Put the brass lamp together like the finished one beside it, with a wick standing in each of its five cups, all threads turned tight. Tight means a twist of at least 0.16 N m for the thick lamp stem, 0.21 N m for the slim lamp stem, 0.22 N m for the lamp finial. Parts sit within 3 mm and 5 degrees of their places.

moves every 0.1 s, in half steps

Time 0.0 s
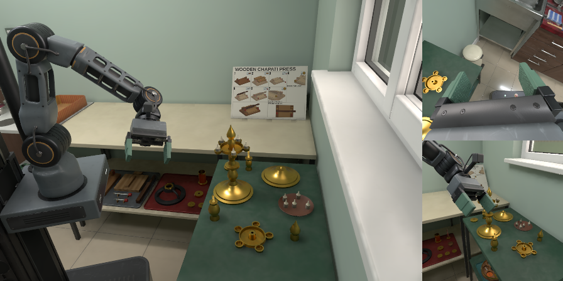C528 R447606426508553416410468471094e374530463

hold
B500500503
B501500512
B501500525
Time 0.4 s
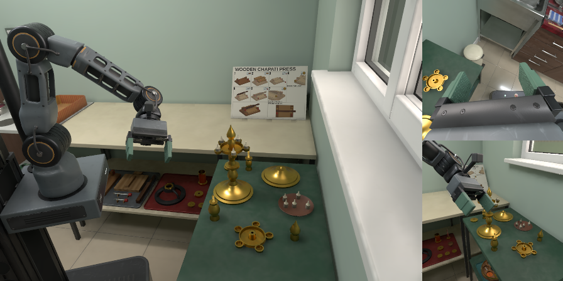C528 R448606429510553416411468469094e374530463

B502500538
R500500502 B502500548
B503500557
B503500564
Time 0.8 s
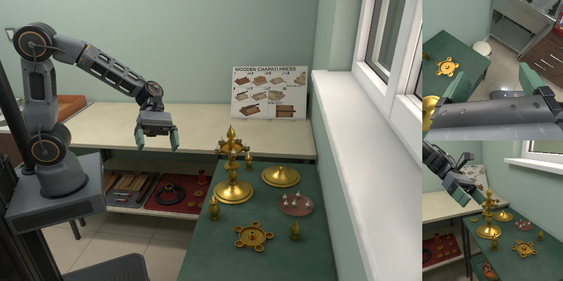C528 R452606442521553418415468458094e374530468

B504500570
B504500574
R500500502 B504500576
B504500576
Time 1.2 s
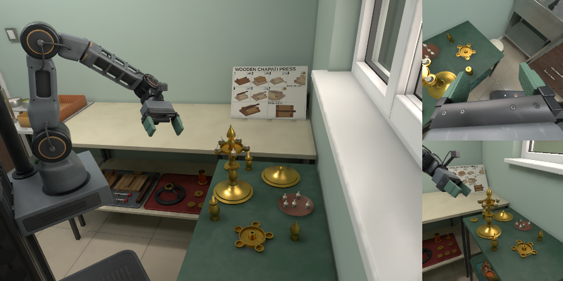C528 R454606471540553426428468438094e373530475

B504500575
B504500571
B504500566
B503500558
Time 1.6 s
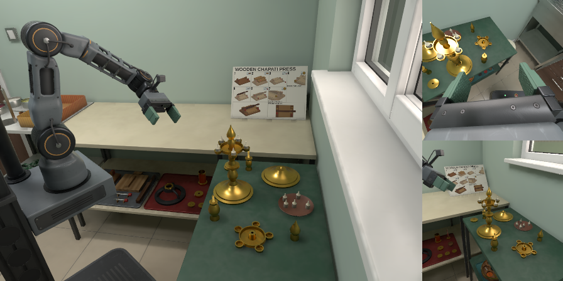C528 R451606494555553436443468424094e371530481

B502500550
R500500498 B502500539
B502500527
R502500498 B501500515
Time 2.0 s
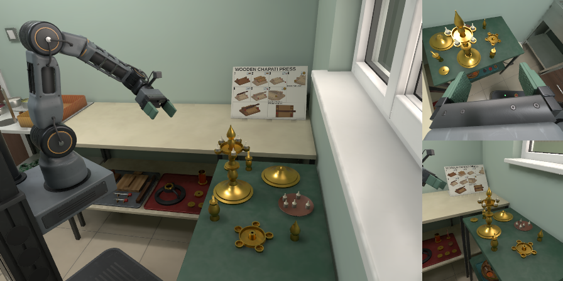C528 R447606505562553442452468419094e369530484

B501500504
B502500494
B505500484
B508500474
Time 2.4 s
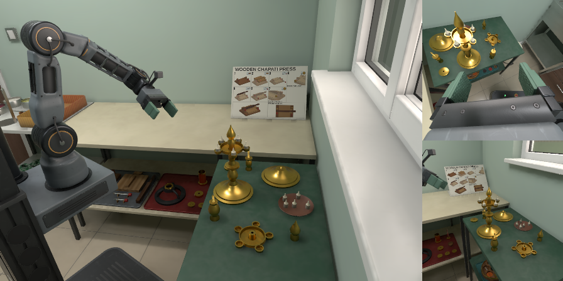C528 R449606504560553441450468420094e369530485

R502500498 B511500466
B514499459
B517499452
B519499446
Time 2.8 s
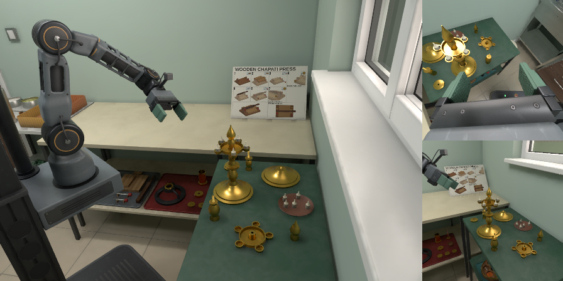C528 R458606495552553433439468427094e376530487

B521499440
B523499434
R500500498 B525498428
B526498425
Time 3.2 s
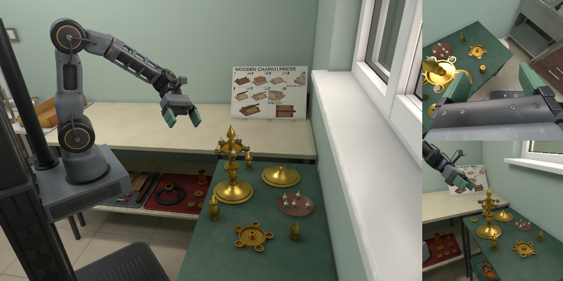C528 R470606478536553424425468442094e387530488

B526498423
B527498422
B528498421
B528498420
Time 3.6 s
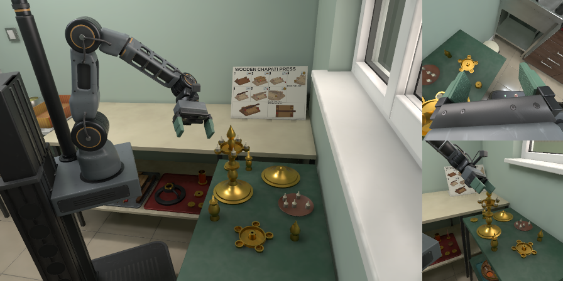C528 R479606457517553417414468461094e401530487

B527498420
B527498422
B526498426
B525498429
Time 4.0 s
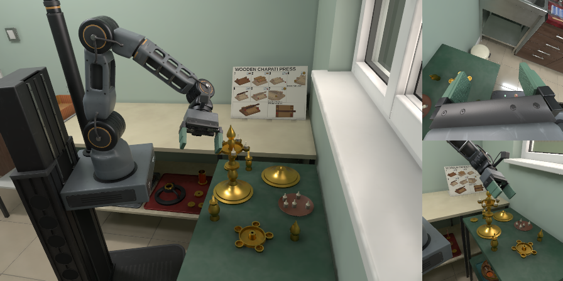C528 R482606438499553415407468480094e414530482

B523498434
B521498439
B519498446
B517499452
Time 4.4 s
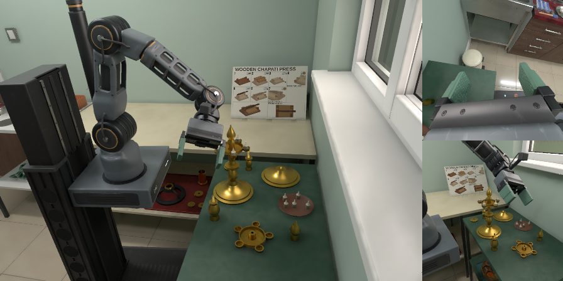C528 R481606418482553418405468500094e423530476

B514499460
R500500502 B511499467
B509499474
B506499483
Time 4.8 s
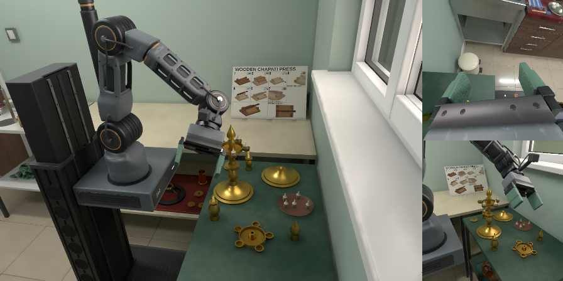C528 R480606410475553419406468508094e427530473

R502500502 B503499491
hold
R500498500
hold
hold
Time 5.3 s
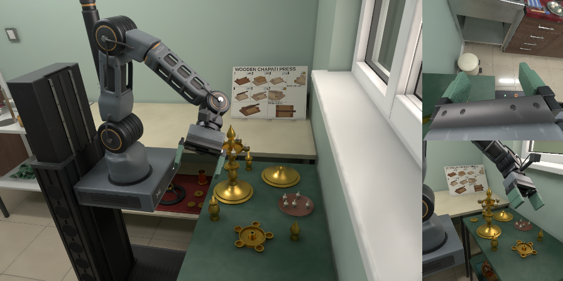C528 R480606409473553420406468510094e428530472

hold
R504510513507500497500 B500500500
R507522528514498492500
R510546545518498489500
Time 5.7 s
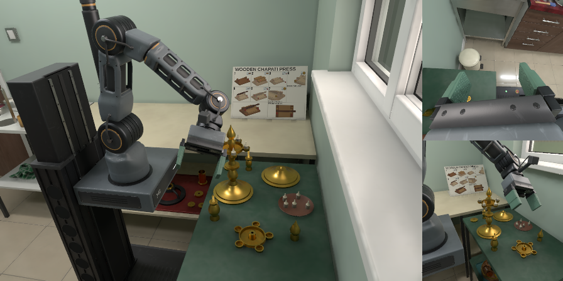C528 R481609413476560423405471507094e428530473

R512566557523498488460
R515576566523496488460
R514576570523496488460
R511572573525496488500
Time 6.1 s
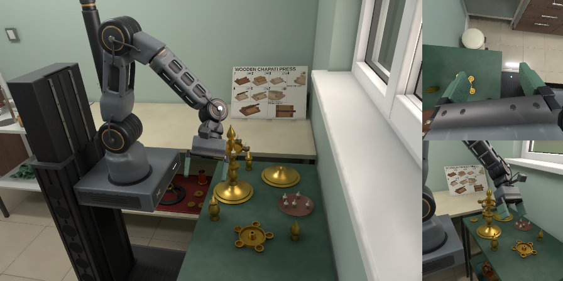C528 R484626428484573434402479501093e431530473

R511572575525496488500
R511572575525498486460
R511572575525498486466
R509574571523496488500
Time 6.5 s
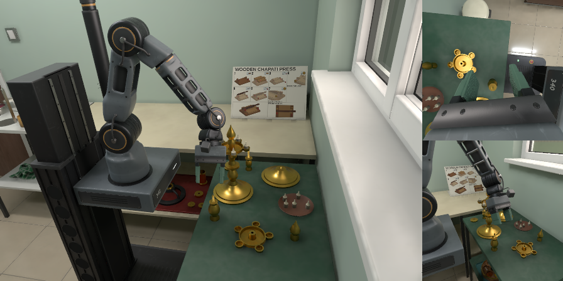C528 R486641444493585447401489496057e437532475

R509576565523496488500
R506572554520498489500
R507560540518498489500
R504546525514498492500
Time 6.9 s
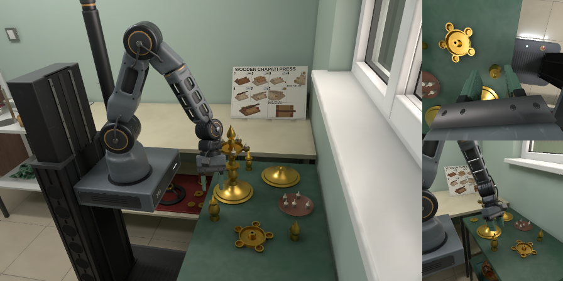C528 R487656455500591460400497493045e446535476

R502532513509498496500
R501518504
R500510500
hold
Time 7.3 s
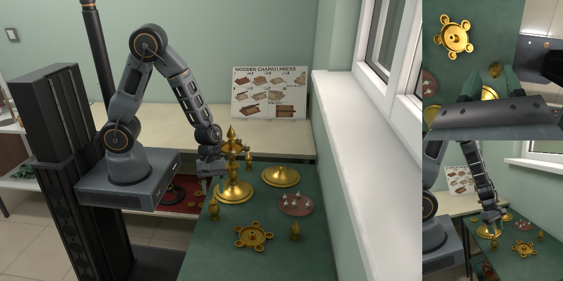C528 R487660456502593462400499492045e450537476

hold
hold
R500516500
R498532498502500498500
R498542498
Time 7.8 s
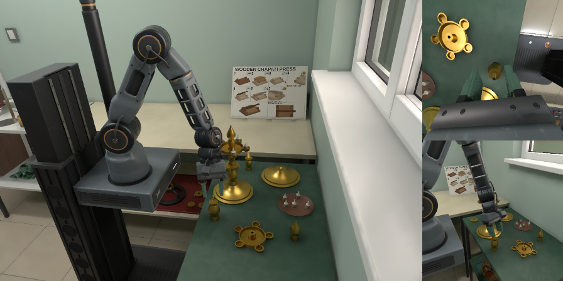C528 R487663456502593463400499492045e453539476

R498544498
R500540500
R500532500
R498520500
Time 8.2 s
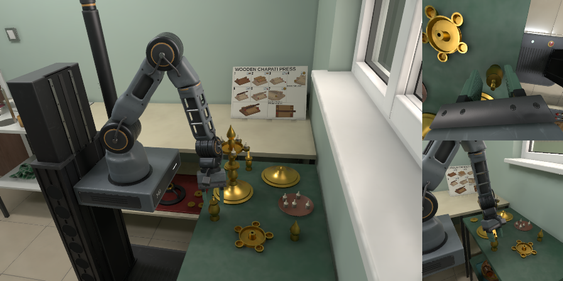C528 R487672455502593463400499492045e461544475

R500508500
R500502500
hold
hold
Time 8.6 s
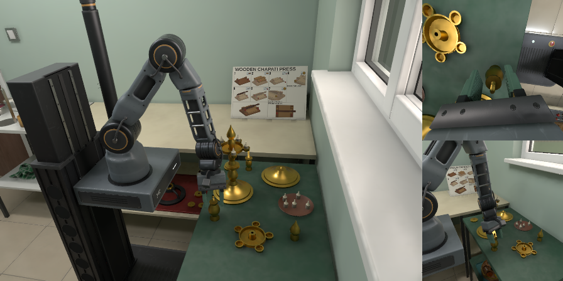C528 R487673455502593463400499492045e462545475

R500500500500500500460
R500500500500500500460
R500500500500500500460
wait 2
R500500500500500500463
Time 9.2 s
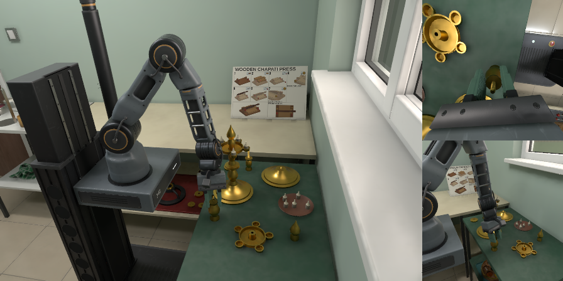C528 R487673455502593463400499492029e462545475

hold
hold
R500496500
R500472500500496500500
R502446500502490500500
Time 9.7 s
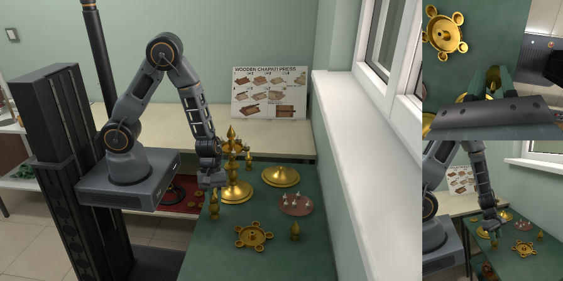C528 R487669455503593463401499490029e460543475

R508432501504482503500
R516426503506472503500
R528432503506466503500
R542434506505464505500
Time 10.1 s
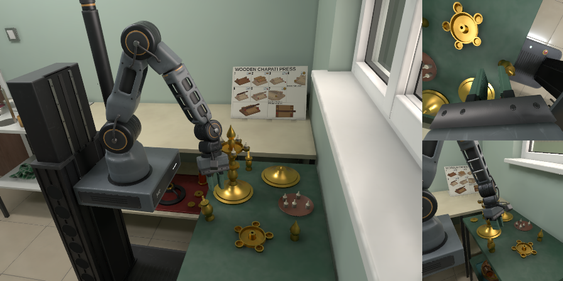C528 R492654456508594468405498469019e445535475

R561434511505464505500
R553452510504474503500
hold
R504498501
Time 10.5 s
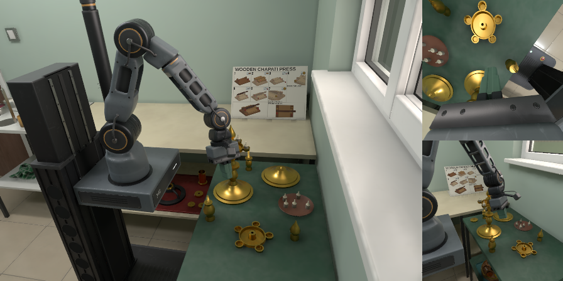C528 R500646458511595472411497455000e440533475

hold
R500500500
R500500500500500500540
R500500500500500500540
R500500500500500500540
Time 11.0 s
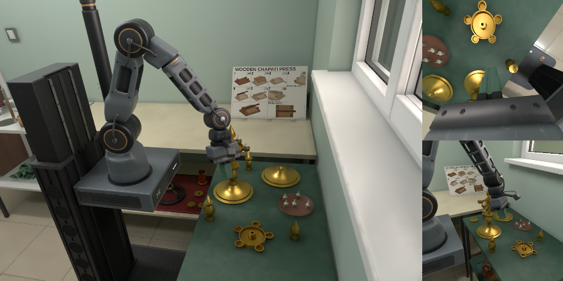C528 R500646458511595472410497455000e440533475

R500500500500500500540
R500500498500500500540
hold
R500500500
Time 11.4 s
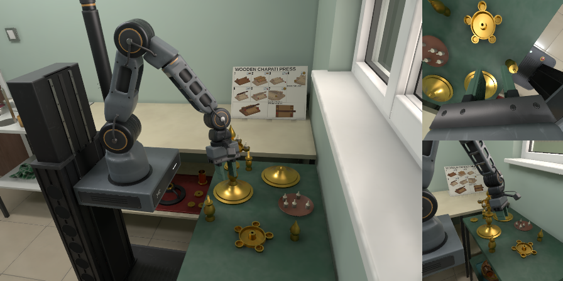C528 R500646458511595472411497455036e440533475

hold
hold
hold
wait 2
R480510500500506500500
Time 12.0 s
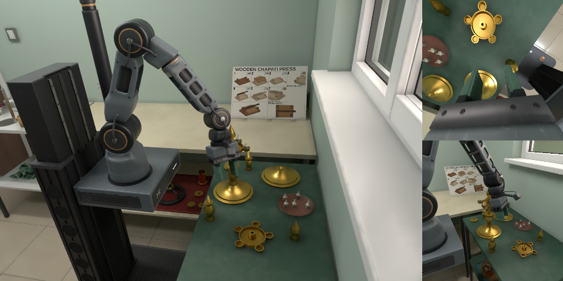C528 R500646458511595472410497456045e440533475

R457522502498514500500
R442534508498524500500
R437546513496530499500
R444554508496532499500
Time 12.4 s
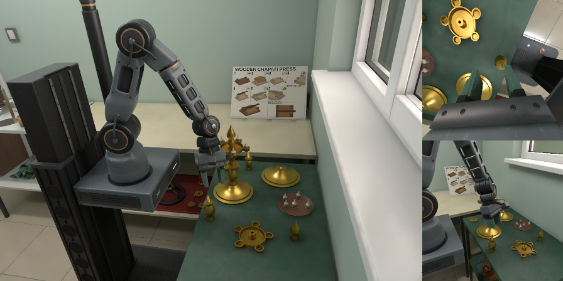C528 R487654459506594468404497473045e441533476

R458558498496534497500
R476562486494534497500
R491564480494530497500
R499554482496524497500
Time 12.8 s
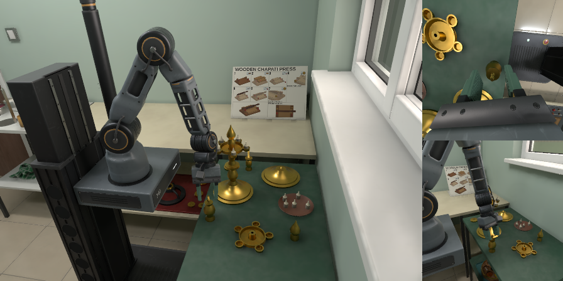C528 R482666457500593464400498494045e454539476

R500542488496518497500
R501526494
R500514498
R500506500
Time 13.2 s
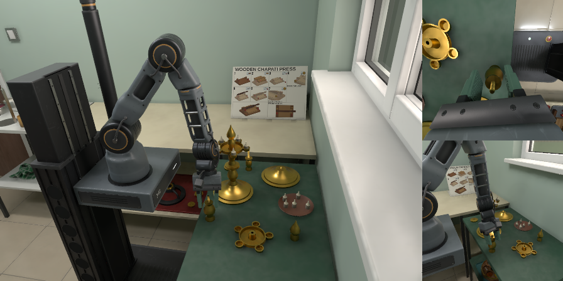C528 R482673455498593463400499502045e462545475

hold
hold
R500500500500502500460
R500500500500502500460
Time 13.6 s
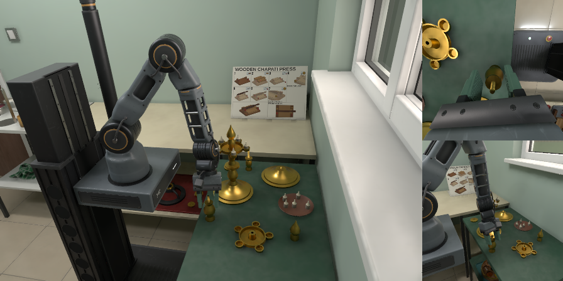C528 R482673455498593463400499503045e462545475

R500500500500500500460
hold
hold
R500500500500500500461
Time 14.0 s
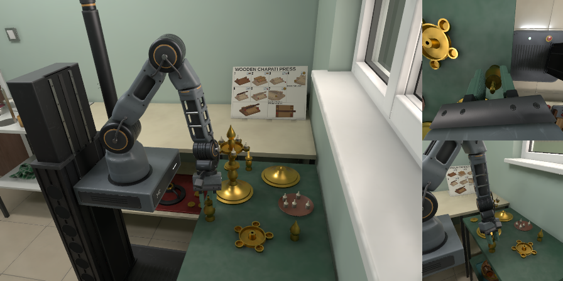C528 R482673455498593463400499503030e462545475

hold
hold
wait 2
R500472500502492500500
R504448501504484501500
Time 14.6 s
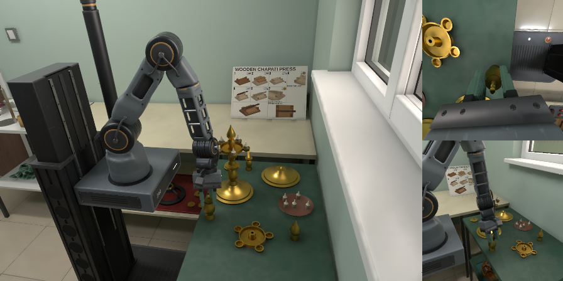C528 R483670455499593463400499499030e460543475

R512438502506476501500
R524436502508468503500
R538436503508464503500
R552436505506462501500
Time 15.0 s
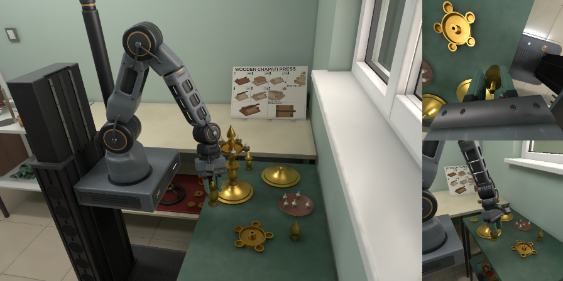C528 R489656456506595469403498475030e446535475

R567436510506462501500
R581436515506462501500
R590444518504462501500
R597456526504462501500
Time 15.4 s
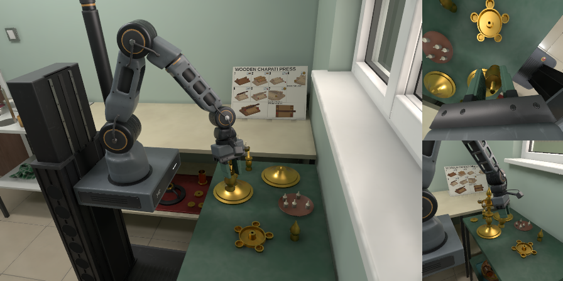C528 R505645459512596475412498452030e442534475

R601470535504462499500
R598484540503464496500
R593498547501462496500
R589508557500462498500
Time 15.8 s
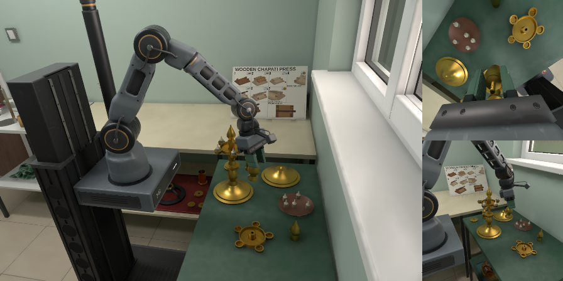C528 R529642469520596482432500427030e452538477

R586516566500462498500
R578520573501462496500
R569522582501462494500
R564524587499462496500
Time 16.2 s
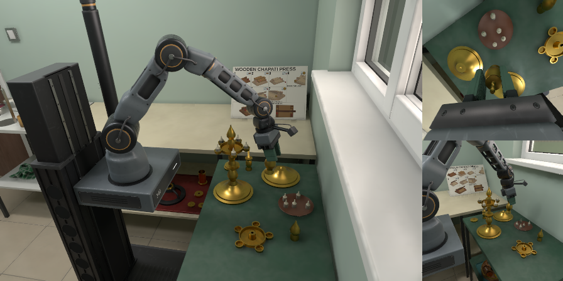C528 R545647486526596489455502411030e464546482

R557526592499462496500
R550528594499462494500
R542526593497464491500
R538524584497466493500
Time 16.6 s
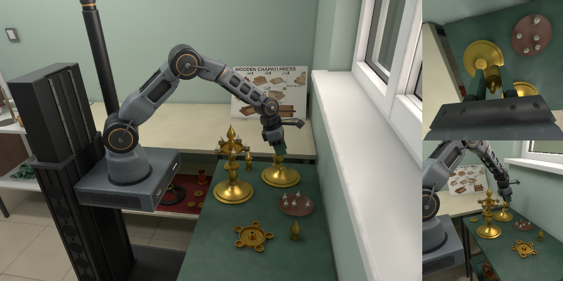C528 R555652504532595494479501402030e472555491

R529520566497470493500
R518516548497476493500
R509512528499482496500
R505508515498488498500
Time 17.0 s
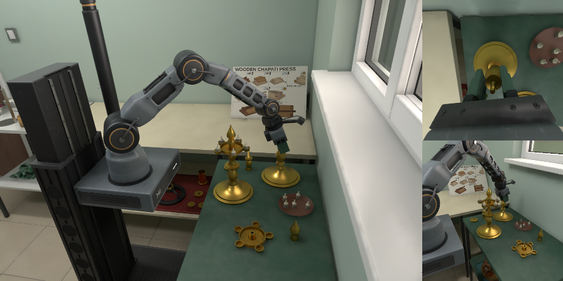C528 R560657515536593499498500400030e475561495

R501504504
R500502500500498500500
hold
hold
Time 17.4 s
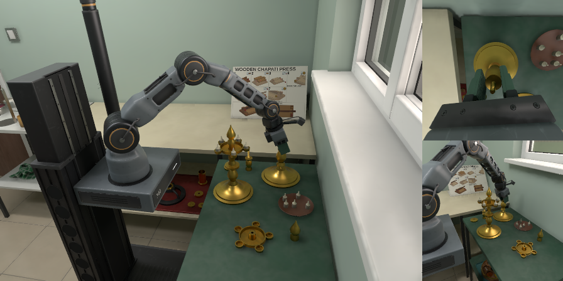C528 R560658516537593500500500400030e476562496

R498496500
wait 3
R500498500
R500502500
R500506500
R500506500
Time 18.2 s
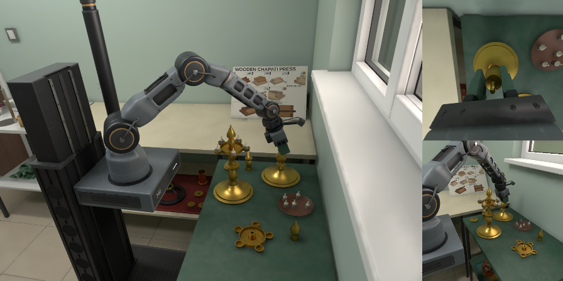C528 R561659516536593500500500400030e476563496

R500504500
R498504500
R498506500
R498506500
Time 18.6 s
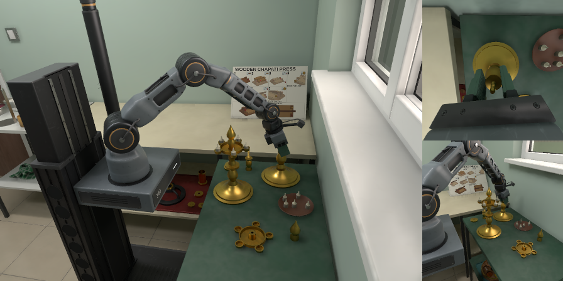C528 R561661516537593500500500400030e477563496

R500504500
hold
hold
hold
R498500500
hold
hold
R500496500
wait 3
R500500500500500500516
hold
hold
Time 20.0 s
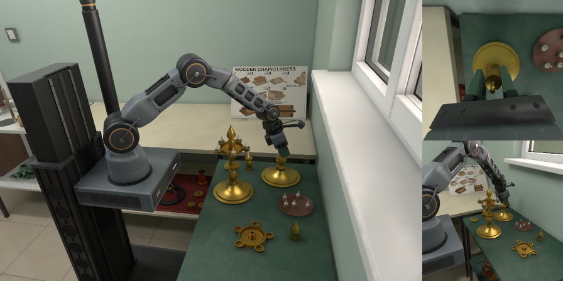C528 R561661516537593500500500400030e477564496

hold
hold
hold
R498502500499500506500
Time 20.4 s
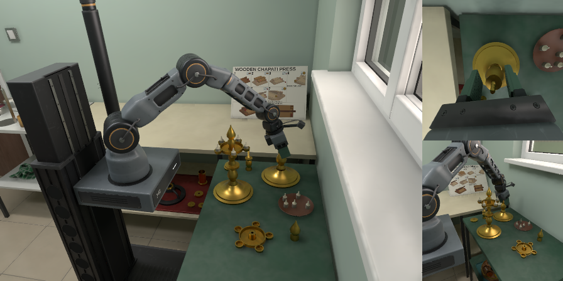C528 R561661516537593500500500400046e477564496

R494504499499498518500
R490508498499494530500
R488508498499494538500
R488504500501494541500
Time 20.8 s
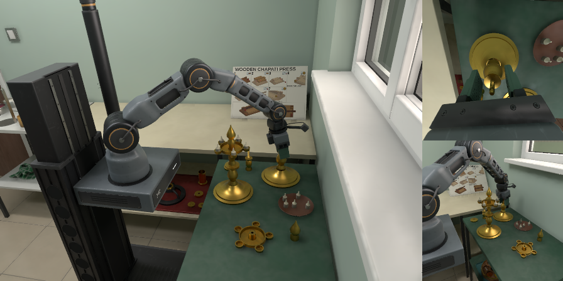C528 R559662516521598499503499400046e481569496

R489502502500494533500
R494502501500496522460
R496500499500498510460
R500500500500500502460
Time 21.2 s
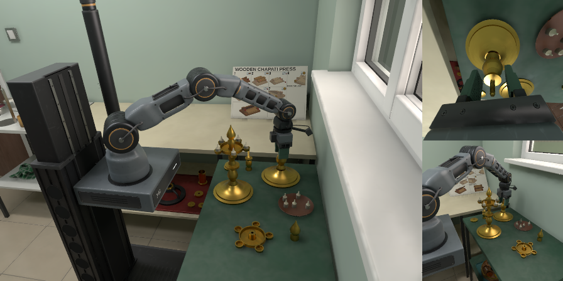C528 R558663516499600500506500400046e484576496

R500500500
R500500500500500500463
hold
hold
hold
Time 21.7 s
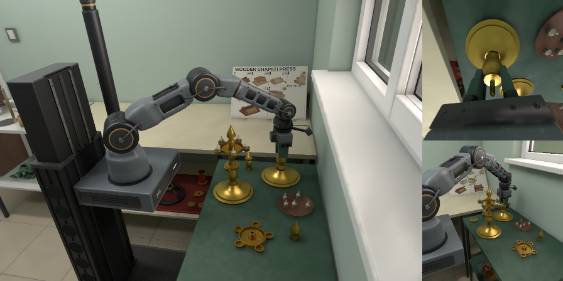C528 R558663516499600500506500400030e484576496

R500500500500550500500
R500500500500600500500
R500500500500618500500
R500500498500618500500
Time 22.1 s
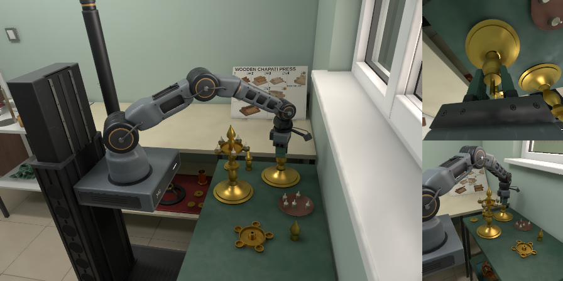C528 R558663516499600500450499414030e484576496

R500500498500618500500
R500500498500618500500
R498500498500620500500
R498500498500620500500
